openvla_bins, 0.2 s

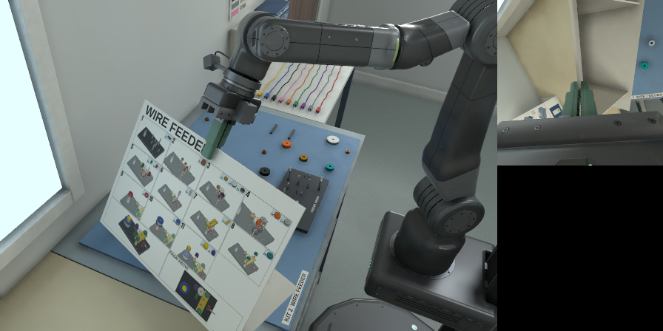R -70 -25 781, -41 87 27, 56 1 83, 3. Base. Camera 1688, 7 -76 -64

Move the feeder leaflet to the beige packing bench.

124 146 108 130 113 116 1 128 128 128
